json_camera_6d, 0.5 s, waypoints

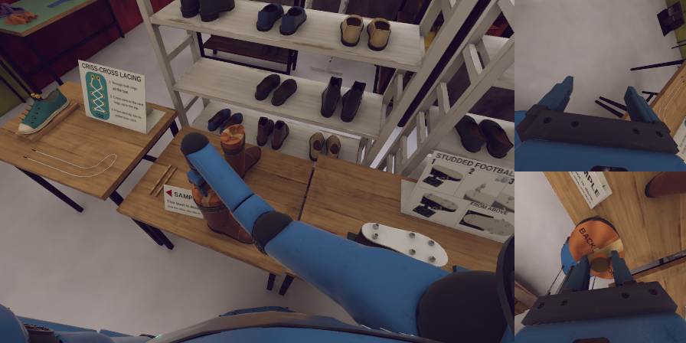R -171 58 826, 0 58 82, 59 -66 47, 40. L -659 374 576, -57 40 72, -36 -91 22, 94. Base. Head -6 54. Camera 1044, 0 -58 -81
{"right": {"position": [-0.171, 0.058, 0.826], "rotation": [-0.805, -0.484, 0.342, 0.593, -0.657, 0.466], "gripper": 0.040}, "left": {"position": [-0.659, 0.374, 0.576], "rotation": [-0.742, 0.132, -0.657, -0.357, -0.908, 0.221], "gripper": 0.094}, "base": [0.000, 0.000, 0.000], "head": [-0.099, 0.949]}

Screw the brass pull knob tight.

{"right": {"position": [-0.172, 0.058, 0.826], "rotation": [-0.946, -0.264, 0.186, 0.323, -0.771, 0.549], "gripper": 0.042}, "left": {"position": [-0.659, 0.374, 0.576], "rotation": [-0.742, 0.132, -0.657, -0.357, -0.908, 0.221], "gripper": 0.094}, "base": [0.000, 0.000, 0.000], "head": [-0.100, 0.949]}
